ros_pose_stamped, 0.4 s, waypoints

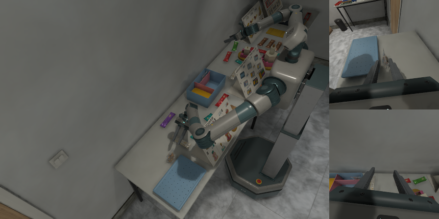R 616 -397 385, 76 -10 -64, -14 -99 -1, 70. L 499 572 158, 3 75 -67, 100 -4 0, 35. Base. Camera -77 1241 1560, 45 -47 -76, -80 -60 -10
right_pose: {position: {x: 0.6160, y: -0.3969, z: 0.3855}, orientation: {x: 0.904, y: -0.067, z: 0.422, w: 0.027}}
right_gripper: {position: 0.0702}
left_pose: {position: {x: 0.4994, y: 0.5716, z: 0.1580}, orientation: {x: -0.656, y: -0.634, z: -0.295, w: 0.284}}
left_gripper: {position: 0.0353}
base: {forward: 0.0000, left: 0.0000, turn_left: 0.000}

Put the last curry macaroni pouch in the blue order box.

right_pose: {position: {x: 0.6162, y: -0.3964, z: 0.3856}, orientation: {x: 0.904, y: -0.067, z: 0.422, w: 0.027}}
left_pose: {position: {x: 0.5039, y: 0.6359, z: 0.1071}, orientation: {x: -0.651, y: -0.641, z: -0.289, w: 0.284}}
base: {forward: 0.0001, left: 0.0001, turn_left: 0.000}
